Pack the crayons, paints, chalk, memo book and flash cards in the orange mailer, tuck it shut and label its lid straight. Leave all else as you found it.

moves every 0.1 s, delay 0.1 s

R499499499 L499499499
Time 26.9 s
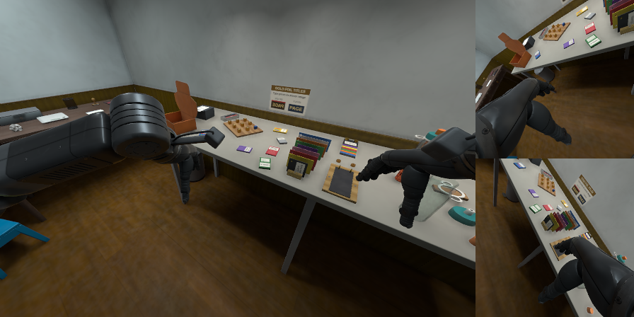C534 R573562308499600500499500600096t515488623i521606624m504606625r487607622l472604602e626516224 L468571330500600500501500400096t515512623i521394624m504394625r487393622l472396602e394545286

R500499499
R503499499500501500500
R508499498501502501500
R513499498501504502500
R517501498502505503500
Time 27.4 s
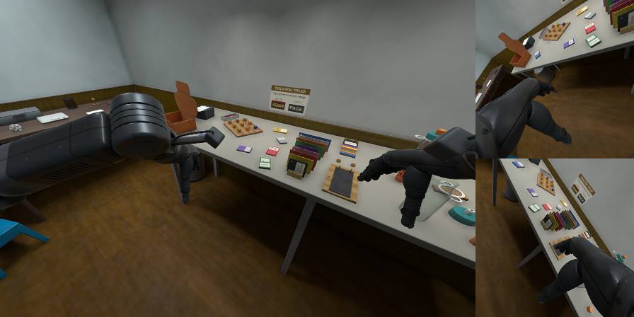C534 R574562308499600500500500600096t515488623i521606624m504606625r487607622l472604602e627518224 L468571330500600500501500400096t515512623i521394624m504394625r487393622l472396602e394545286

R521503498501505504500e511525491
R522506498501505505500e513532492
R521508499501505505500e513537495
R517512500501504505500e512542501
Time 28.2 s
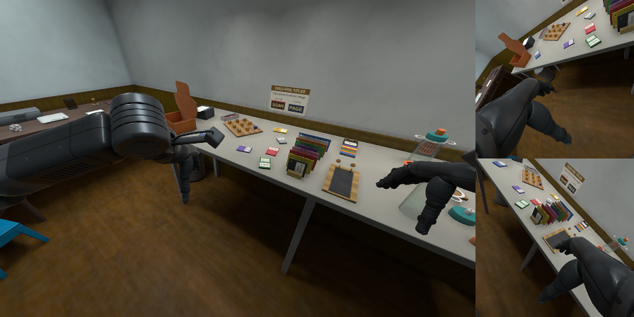C534 R587569309486599503511499599096t515488623i521606624m504606625r487607622l472604602e636545223 L468571330500600500501500400096t515512623i521394624m504394625r487393622l472396602e394545286

R482515514498495502500e499539536
R475513515499493500500e494534541
R470508516500491498500e491527544
R467505515500491496500e488520546
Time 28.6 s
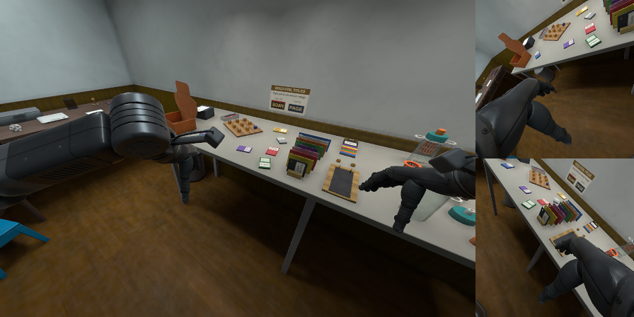C534 R580576315482598499503501600096t515488623i521606624m504606625r487607622l472604602e634564240 L468571330500600500501500400096t515512623i521394624m504394625r487393622l472396602e394545286

R466501515500491495500e486511545
R467498513501491494500e484505542
R469496510501491493500e484501538
R472495508502492493500e485498533
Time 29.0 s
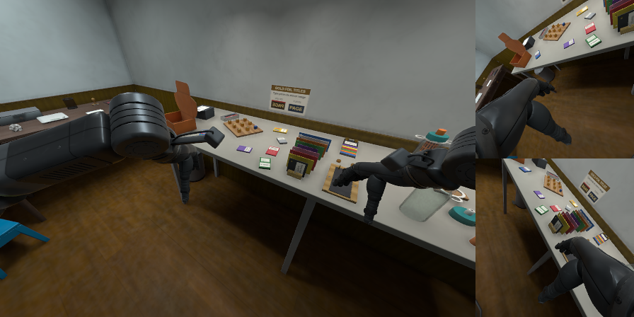C534 R569577320488599498492501600096t515488623i521606624m504606625r487607622l472604602e630566253 L468571330500600500501500400096t515512623i521394624m504394625r487393622l472396602e394544285

R476494506502493493500e486495528
R482494504502495494500e489495521
R487495502501497496500e492496515
R492497501501498498500
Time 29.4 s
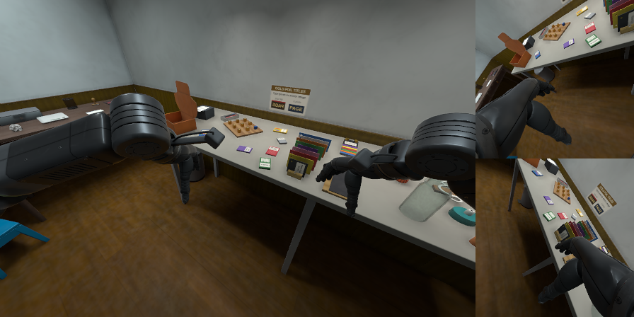C534 R560575323498600499483500598096t515488623i521606624m504606625r487607622l472604602e625565264 L468571329500600500501500400096t515512623i521394624m504394625r487393622l472396602e394545285

hold
hold
hold
hold
hold
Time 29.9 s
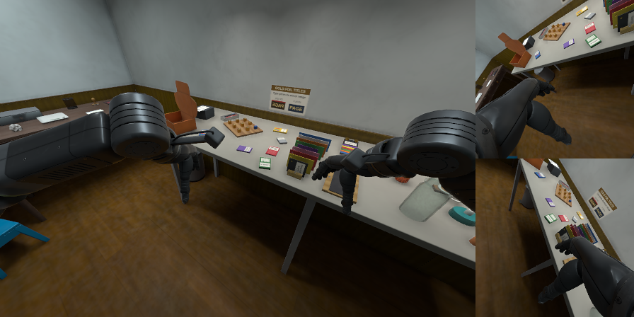C534 R558575324500600500481500598096t515488623i521606624m504606625r487607622l472604602e624564266 L468571329500600500501500400096t515512623i521394624m504394625r487393622l472396602e394544285

R500498499
R499497498
hold
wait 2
R481500494
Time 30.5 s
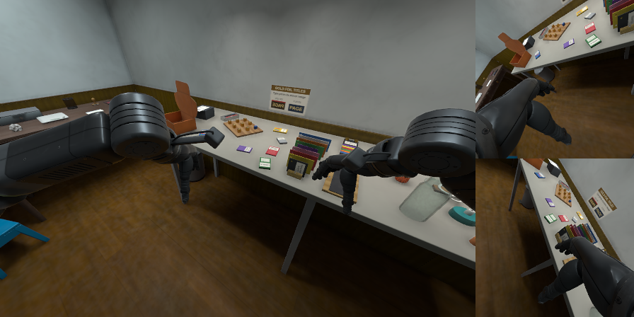C534 R558574324500600500481500598096t515488623i521606624m504606625r487607622l472604602e624564266 L468571329500600500501500400096t515512623i521394624m504394625r487393622l472396602e394544285

R461501488500501500500
R448501484
R448501484e470491536
R448501484e471478532
